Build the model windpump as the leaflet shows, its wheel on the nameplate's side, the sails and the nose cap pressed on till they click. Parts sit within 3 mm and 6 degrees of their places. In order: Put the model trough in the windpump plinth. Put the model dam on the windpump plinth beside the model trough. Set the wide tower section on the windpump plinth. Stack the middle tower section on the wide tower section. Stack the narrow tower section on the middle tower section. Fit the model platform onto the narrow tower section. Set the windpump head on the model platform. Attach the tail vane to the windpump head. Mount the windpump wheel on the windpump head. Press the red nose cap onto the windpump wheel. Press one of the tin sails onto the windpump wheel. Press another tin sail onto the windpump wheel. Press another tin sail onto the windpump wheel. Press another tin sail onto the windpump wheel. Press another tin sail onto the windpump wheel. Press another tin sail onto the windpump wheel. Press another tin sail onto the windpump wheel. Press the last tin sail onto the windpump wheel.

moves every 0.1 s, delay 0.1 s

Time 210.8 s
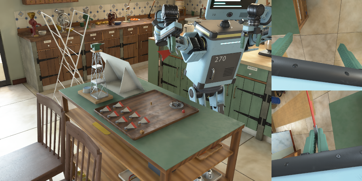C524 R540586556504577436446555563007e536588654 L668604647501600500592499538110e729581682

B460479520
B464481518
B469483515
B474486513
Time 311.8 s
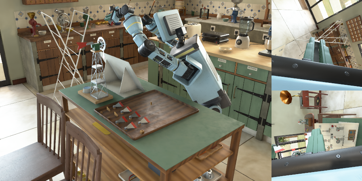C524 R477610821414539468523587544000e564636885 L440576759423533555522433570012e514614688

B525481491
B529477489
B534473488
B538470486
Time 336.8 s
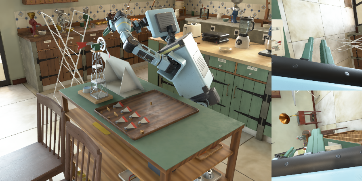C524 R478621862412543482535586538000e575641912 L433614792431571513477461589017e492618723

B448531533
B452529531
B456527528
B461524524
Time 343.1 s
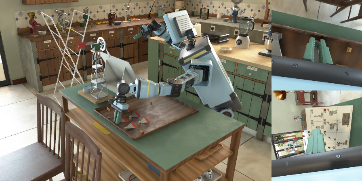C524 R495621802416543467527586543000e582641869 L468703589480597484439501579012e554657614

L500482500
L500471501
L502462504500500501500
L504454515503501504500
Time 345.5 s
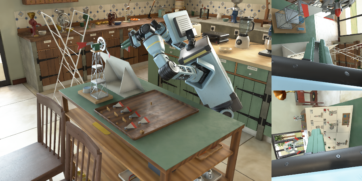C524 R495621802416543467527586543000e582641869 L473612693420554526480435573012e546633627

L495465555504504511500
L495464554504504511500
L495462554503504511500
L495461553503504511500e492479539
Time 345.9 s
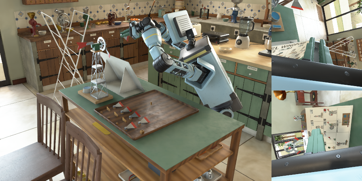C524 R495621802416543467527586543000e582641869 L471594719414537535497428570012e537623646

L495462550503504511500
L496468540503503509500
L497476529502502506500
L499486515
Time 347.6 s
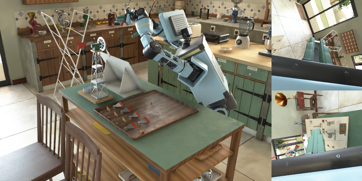C524 R489621822414543473530586541000e579641886 L459577763414522546516426565012e518615684

B544468469
B547465466
B550462464
B552461463
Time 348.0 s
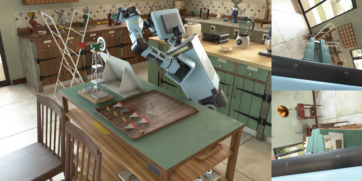C524 R482621855412543481534586538000e578641910 L446577799419522554522426563012e497615715

B553460463
B553460462
B553460462
L501499500 B552461463
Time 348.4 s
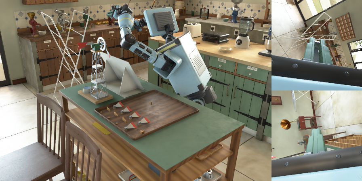C524 R478621894410543491538586534000e580641938 L436578842426522563529426561012e477615753

B550463464
B547465466
B544467469
B541470472
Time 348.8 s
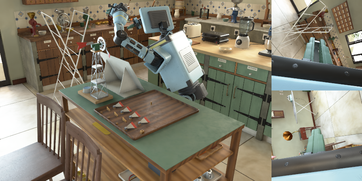C524 R478621930410543500541586530000e584641962 L431578883433523571535426557012e463615789

B536474474
B531478478
B525482482
B519486486
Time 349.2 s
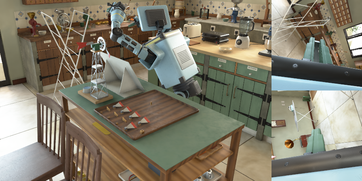C524 R481621955410543507543586527000e588641978 L430578912438523575539426555012e455615814

B513491491
B507495496
B503498500
B502498505
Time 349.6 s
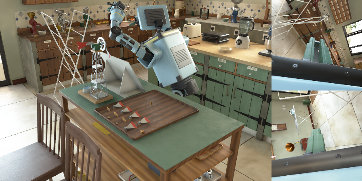C524 R482621963410543509544586526000e589641983 L430578921440522577541426554012e454615820

B503497510
B506494515
B509492519
B511490524
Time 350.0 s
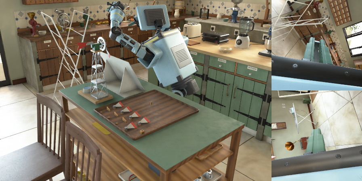C524 R478621961410543506543586527000e583641986 L428577918437522575539426555012e454615818

B512488529
B514486534
B516485539
B519483543
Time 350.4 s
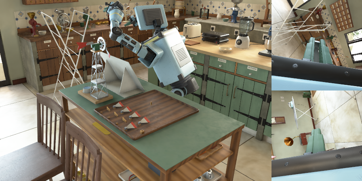C524 R466621959410543498540586531000e567641994 L420577911431522569534426558012e456615814

B520481548
B522480551
B524479555
B525478559
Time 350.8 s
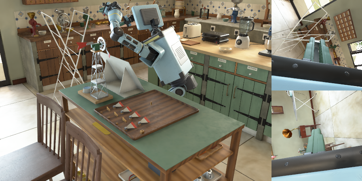C524 R450621955411543486536586536000e549641999 L411577902423522559526426562012e458615810

B527476563
B528475566
B530474569
B531473573
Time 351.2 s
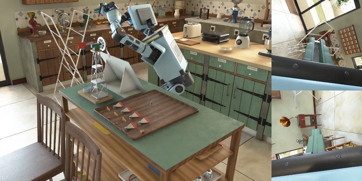C524 R425621942416543468528586543000e508641999 L398577882412522542513426566012e465615802

B533471576
B534471577
B534470579
B535470581
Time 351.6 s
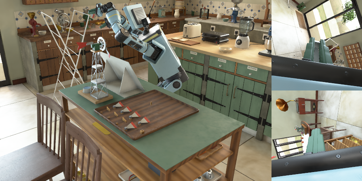C524 R405621926424543452519586547000e477641999 L390577862405522523499426567012e470615797

B536469584
B537468585
B538468586
B538468586
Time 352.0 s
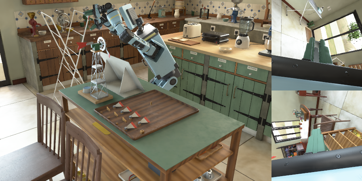C524 R385621901438543435506586551000e435641998 L387577834402522499483426565012e480615791

B538468587
B538467588
B538467588
B538467588
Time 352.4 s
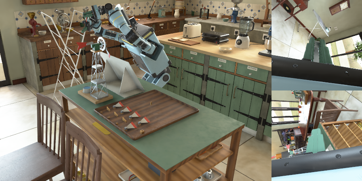C524 R370621865460543419491586550000e385641969 L391577802407522471464426557012e494615788

B538468587
B538468586
B537468585
B536469584
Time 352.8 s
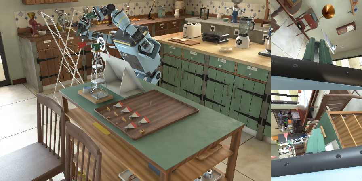C524 R365621836479543412480586547000e360641945 L400577779416522451452426548012e503615789

B536470582
B535470579
B534470578
B532471575
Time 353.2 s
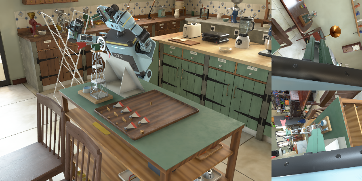C524 R370621800504543410468586540000e333641898 L418577755433522429441426533012e516615793

B531473573
B530474570
B529475567
B527476564
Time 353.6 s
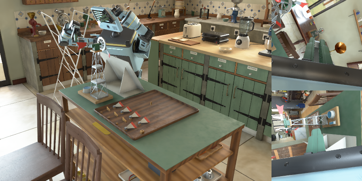C524 R378621777521543412461586533000e324641871 L435577742447522418436426521012e522615797

B526477560
B524478556
B522480552
B520481548
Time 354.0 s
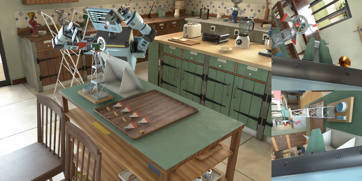C524 R392621754538543418455586525000e320641832 L454577731465522409433426508012e529615803

B519483544
B517484540
B514486535
B512488530
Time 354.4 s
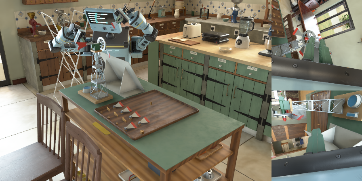C524 R403621741548543424452586519000e321641811 L468577726477522405433426499012e532615808

B511490525
B509492521
B506494516
B504496511
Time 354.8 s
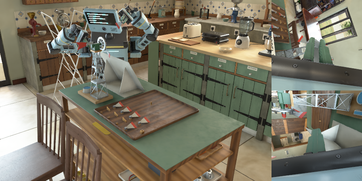C524 R410621734554543428451586515000e323641800 L475578724484522404433426494012e534615810

B503497506
hold
hold
hold
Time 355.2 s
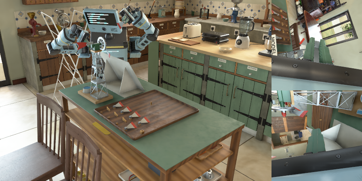C524 R411621733555543428451586514000e323641798 L477577724485522404433426493012e534615810

hold
R503495486496501493500 L489495490500503506500
R506488470493503486500 L477494479499506512500
R506482456492503481500 L468513471499508517500
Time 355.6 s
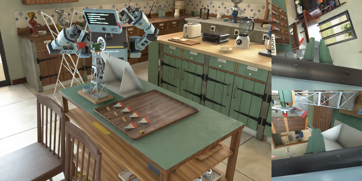C524 R412620731556539427454588513000e324642797 L476576723483522404435424494012e533615809

R506476449492502479500 L465535471499509521500
R509474448493500478500 L465549477500512524500
R513475451494499478500 L466553484501513526500
R517482463496498482500 L464551487503514527500e502552484
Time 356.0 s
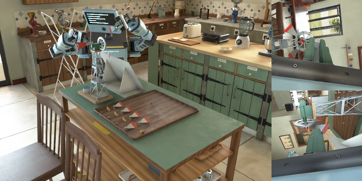C524 R415610708563511423487599503000e335649789 L459591711462512408465406502012e530633799

R519490477498498488500 L459545487504515527500e491547484
R513495489 L462529485504511520500e480532486
R504500496499500498500 L469516483502506511500e477516490
L482504490e485503495
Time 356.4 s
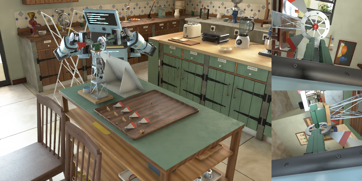C524 R422606699565500424501600501000e342650786 L443607705444501417498400500012e523647793

L494502497500500501500
hold
hold
hold
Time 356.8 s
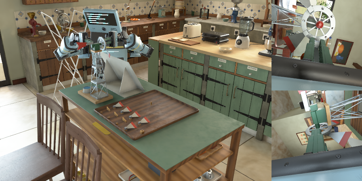C524 R421606699565499424502600500000e342651786 L440608703444500417501400500012e522647793

R500500500
R505500497 L498500498
R514500490 L497500495500501499500
R520500485499500499500 L495501493
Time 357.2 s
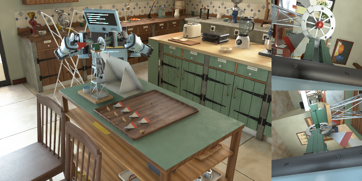C524 R424606698565499424502600500000e344650785 L439608702443500418500400500012e521647792

R521501484 L494501493
R516501489 L494501494
R507500495 L494500494
L494500496499501500500
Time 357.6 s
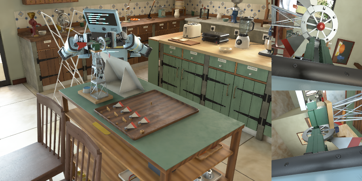C524 R431606693565498424503600499000e352649783 L437609699443501418499400500012e517646792

hold
hold
hold
hold
hold
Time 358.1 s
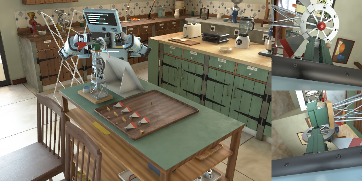C524 R430606693565498424503600499000e352649783 L436609699442500418499400501012e516646791

R501500501 L500499499501500499500
R502500502
L498499498
R501500501 L496501496500499500500
L495501496
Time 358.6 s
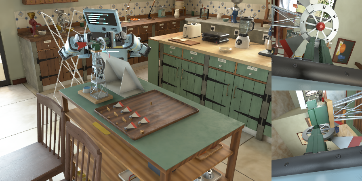C524 R431606693565498424503600499000e352649783 L436608698442501418499400500012e515645791

R501500501 L496500497
L499500498
hold
hold
